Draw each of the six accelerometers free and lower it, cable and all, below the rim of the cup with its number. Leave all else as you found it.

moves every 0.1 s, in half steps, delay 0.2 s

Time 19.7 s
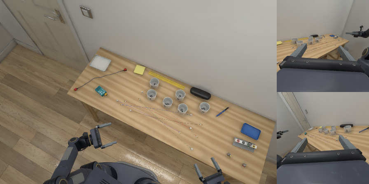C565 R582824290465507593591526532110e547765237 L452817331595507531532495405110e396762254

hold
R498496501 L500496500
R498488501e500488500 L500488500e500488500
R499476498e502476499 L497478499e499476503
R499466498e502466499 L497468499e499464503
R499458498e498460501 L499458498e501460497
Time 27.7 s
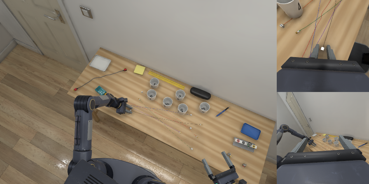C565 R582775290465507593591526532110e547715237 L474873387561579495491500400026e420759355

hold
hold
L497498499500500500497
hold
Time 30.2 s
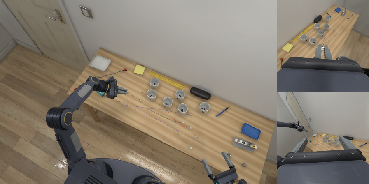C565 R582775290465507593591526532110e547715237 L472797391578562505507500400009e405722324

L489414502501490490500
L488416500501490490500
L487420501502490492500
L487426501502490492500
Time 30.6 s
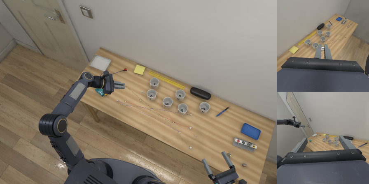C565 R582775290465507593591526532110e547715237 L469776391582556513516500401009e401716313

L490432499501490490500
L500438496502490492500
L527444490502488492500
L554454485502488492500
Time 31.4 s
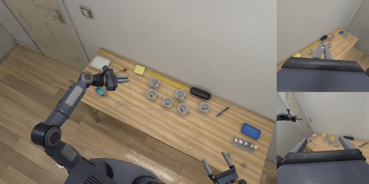C565 R582775290465507593591526532110e547715237 L482754388585545528531500405009e399712303

L573492485503490493500
L571490489504490491500
L567492494504490491500
L563486499504490491500
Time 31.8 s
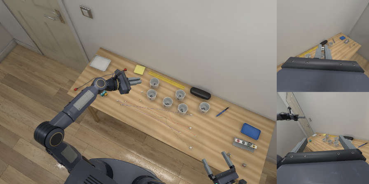C565 R582775290465507593591526532110e547715237 L498753386585539535538500407009e403712304

L555454506504492491500
L544424515505492492500
L531410528505492492500
L521416538505494492500
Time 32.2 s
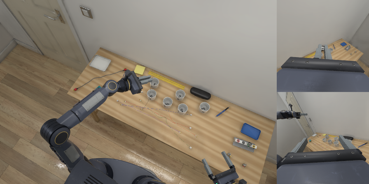C565 R582775290465507593591526532110e547715237 L511744387585533541544500410009e409712305

L510438550505494492500
L504464559505494492500
L501482566504494491500
L498494569505494490500
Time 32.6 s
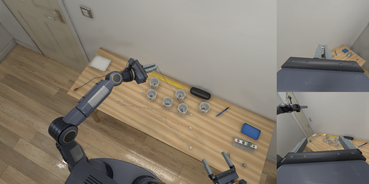C565 R582775290465507593591526532110e547715237 L515731398584528546548500412009e417713309

L498500572506496491500
L499500574505498492500
L500500573505498492500
L503502569505498492500
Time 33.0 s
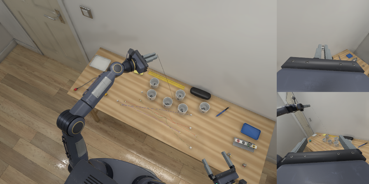C565 R582775290465507593591526532110e547715237 L515730412584522549550500413009e420717317

L503502566
L503500562
L503498554
L501500551
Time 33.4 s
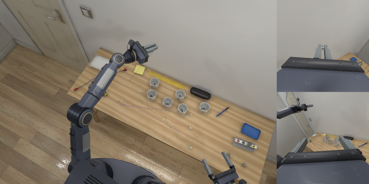C565 R582775290465507593591526532110e547715237 L517731427585518550551500414009e427725329

L499500540
L496500531
L496498517
L496498505
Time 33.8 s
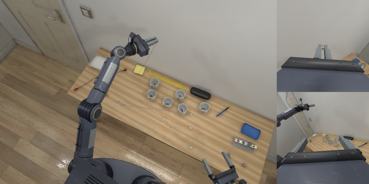C565 R582775290465507593591526532110e547715237 L517731437585518550551500414009e434735337

hold
L496498498502500499500
hold
hold
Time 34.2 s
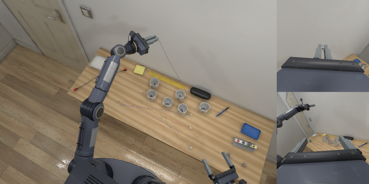C565 R582775290465507593591526532110e547715237 L517731439585518550551500414009e436739340

hold
hold
hold
L495498496
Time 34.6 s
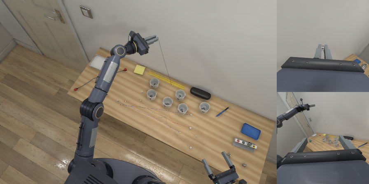C565 R582775290465507593591526532110e547715237 L517731439585517550551500414009e436739340

hold
hold
hold
hold
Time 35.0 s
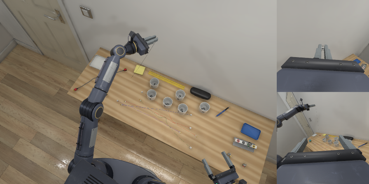C565 R582775290465507593591526532110e547715237 L517731439585517550551500414009e435738340

hold
hold
hold
hold
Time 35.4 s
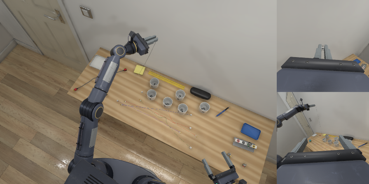C565 R582775290465507593591526532110e547715237 L517731439585517550551500414009e435738340

hold
hold
hold
hold
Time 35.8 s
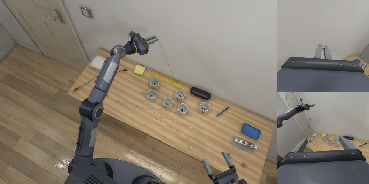C565 R582775290465507593591526532110e547715237 L517731439585517550551500414009e435738340

hold
hold
hold
hold
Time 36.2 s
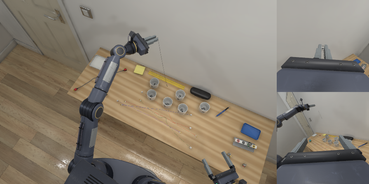C565 R582775290465507593591526532110e547715237 L517731439585517550551500414009e435738340

hold
hold
hold
hold
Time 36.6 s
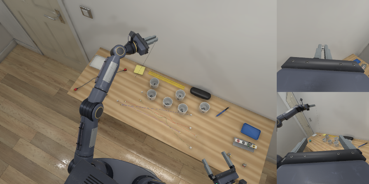C565 R582775290465507593591526532110e547715237 L517731439585517550551500414009e435738340

hold
hold
hold
hold
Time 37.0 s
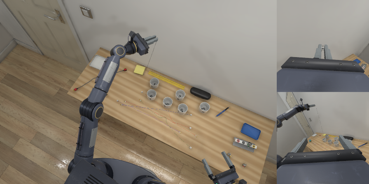C565 R582775290465507593591526532110e547715237 L517731439585517550551500414009e435738340

hold
hold
hold
hold
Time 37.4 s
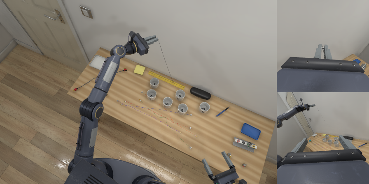C565 R582775290465507593591526532110e547715237 L517731439585517550551500414009e435738340

hold
hold
hold
hold
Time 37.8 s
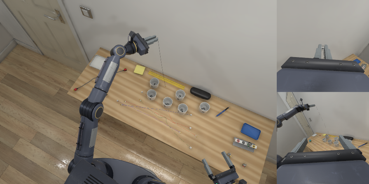C565 R582775290465507593591526532110e547715237 L517731439585517550551500414009e435738340

hold
hold
hold
hold
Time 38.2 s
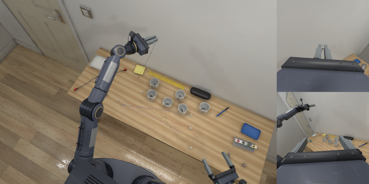C565 R582775290465507593591526532110e547715237 L517731439585517550551500414009e435738340

hold
hold
hold
hold
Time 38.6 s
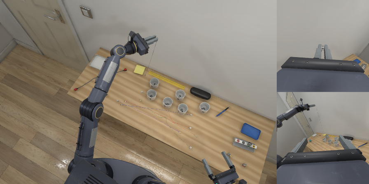C565 R582775290465507593591526532110e547715237 L517731439585517550551500414009e435738340

hold
hold
hold
hold
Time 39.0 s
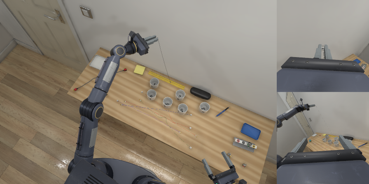C565 R582775290465507593591526532110e547715237 L517731439585517550551500414009e435738340

hold
hold
hold
hold
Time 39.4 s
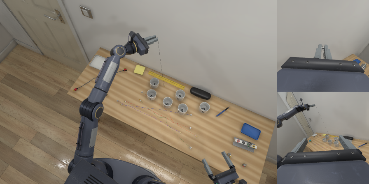C565 R582775290465507593591526532110e547715237 L517731439585517550551500414009e435738340

hold
hold
hold
hold
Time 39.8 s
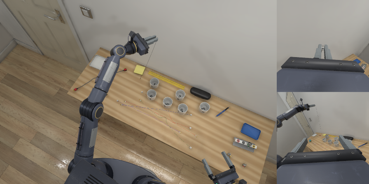C565 R582775290465507593591526532110e547715237 L517731439585517550551500414009e435738340

hold
hold
hold
hold
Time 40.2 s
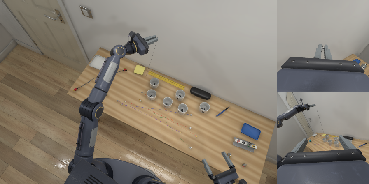C565 R582775290465507593591526532110e547715237 L517731439585517550551500414009e435738340

hold
hold
hold
hold
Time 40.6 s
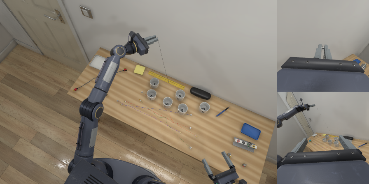C565 R582775290465507593591526532110e547715237 L517731439585517550551500414009e435738340

hold
hold
hold
hold
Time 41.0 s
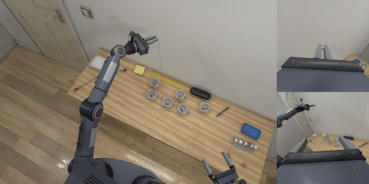C565 R582775290465507593591526532110e547715237 L517731439585517550551500414009e435738340

hold
hold
hold
hold
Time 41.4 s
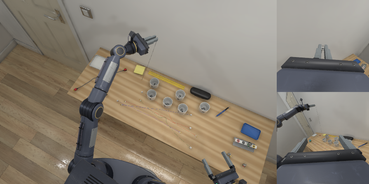C565 R582775290465507593591526532110e547715237 L517731439585517550551500414009e435738340

hold
hold
hold
hold
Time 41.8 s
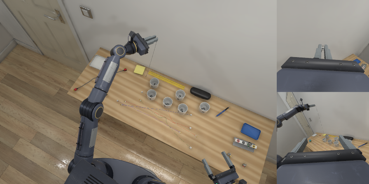C565 R582775290465507593591526532110e547715237 L517731439585517550551500414009e435738340

hold
hold
hold
hold
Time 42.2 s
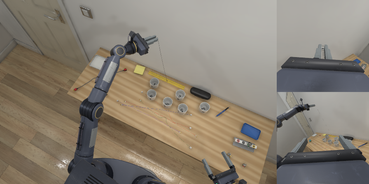C565 R582775290465507593591526532110e547715237 L517731439585517550551500414009e435738340

hold
hold
hold
hold
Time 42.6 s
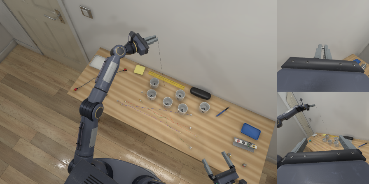C565 R582775290465507593591526532110e547715237 L517731439585517550551500414009e435738340

hold
hold
hold
hold
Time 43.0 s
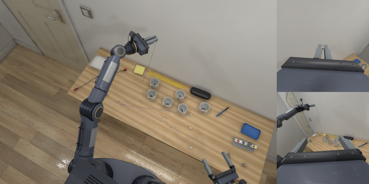C565 R582775290465507593591526532110e547715237 L517731439585517550551500414009e435738340

hold
hold
hold
hold
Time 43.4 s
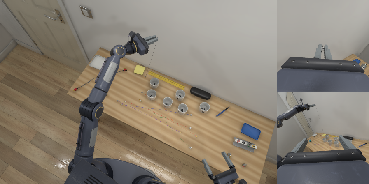C565 R582775290465507593591526532110e547715237 L517731439585517550551500414009e435738340

hold
hold
hold
hold
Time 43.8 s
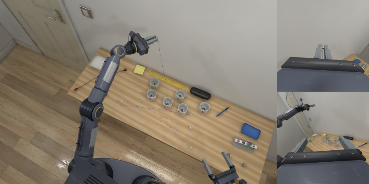C565 R582775290465507593591526532110e547715237 L517731439585517550551500414009e435738340

hold
hold
hold
hold
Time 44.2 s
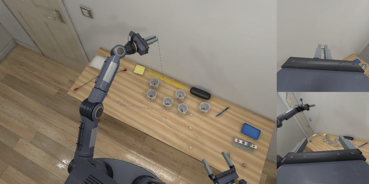C565 R582775290465507593591526532110e547715237 L517731439585517550551500414009e435738340

hold
hold
hold
hold
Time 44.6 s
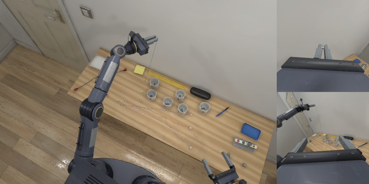C565 R582775290465507593591526532110e547715237 L517731439585517550551500414009e435738340

hold
hold
hold
hold
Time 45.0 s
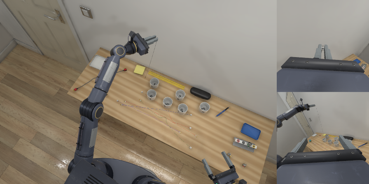C565 R582775290465507593591526532110e547715237 L517731439585517550551500414009e435738340

hold
hold
hold
hold
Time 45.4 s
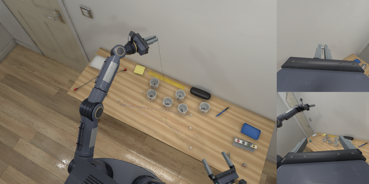C565 R582775290465507593591526532110e547715237 L517731439585517550551500414009e435738340

hold
hold
hold
hold
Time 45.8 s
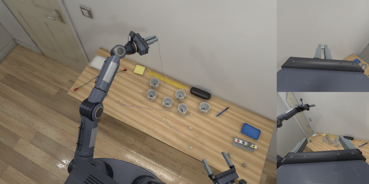C565 R582775290465507593591526532110e547715237 L517731439585517550551500414009e435738340

hold
hold
hold
hold
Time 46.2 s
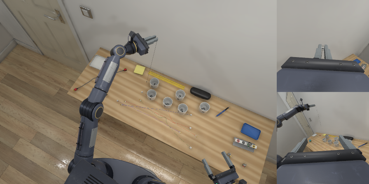C565 R582775290465507593591526532110e547715237 L517731439585517550551500414009e435738340

hold
hold
hold
hold
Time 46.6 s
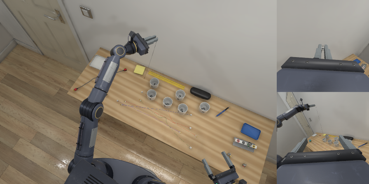C565 R582775290465507593591526532110e547715237 L517731439585517550551500414009e435738340

hold
hold
hold
hold
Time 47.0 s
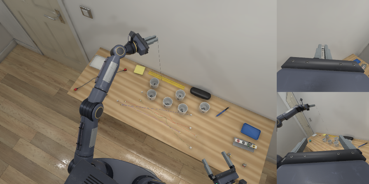C565 R582775290465507593591526532110e547715237 L517731439585517550551500414009e435738340

hold
hold
hold
hold
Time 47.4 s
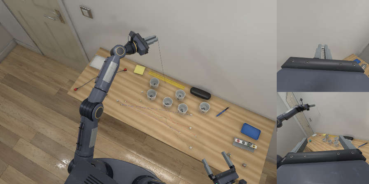C565 R582775290465507593591526532110e547715237 L517731439585517550551500414009e435738340

hold
hold
hold
hold
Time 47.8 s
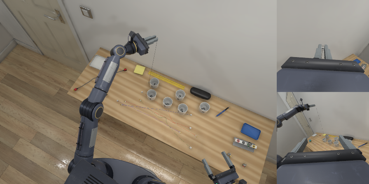C565 R582775290465507593591526532110e547715237 L517731439585517550551500414009e435738340

hold
hold
hold
hold
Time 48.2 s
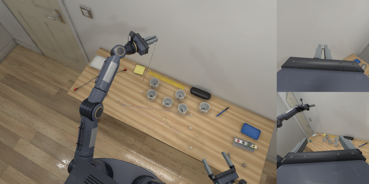C565 R582775290465507593591526532110e547715237 L517731439585517550551500414009e435738340

hold
hold
hold
hold
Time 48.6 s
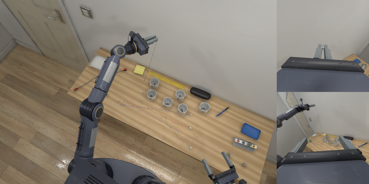C565 R582775290465507593591526532110e547715237 L517731439585517550551500414009e435738340

hold
hold
hold
hold
